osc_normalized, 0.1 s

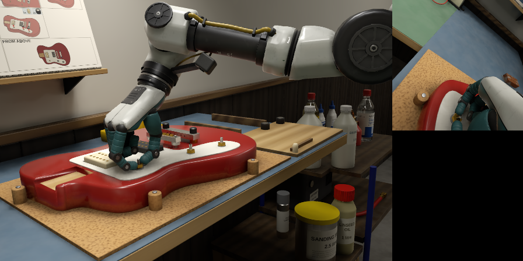R 614 -160 52, 0 0 -100, 50 87 -1, 2, tips 16 34 107, 19 58 109, 7 44 70, -10 41 62, -22 41 57. Base. Camera 343 369 258, 29 -93 -24, -96 -29 -4

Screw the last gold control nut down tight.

[0.000, 0.000, 0.000, 0.000, 0.000, 0.000, 1.00, 0.000, 0.000, 0.000, 0.000, 0.000, 0.000, 0.000, 0.000, 0.000, 0.000, 0.000, 0.000, 0.000, 0.000, 0.000, 0.000, 0.000, 0.000]
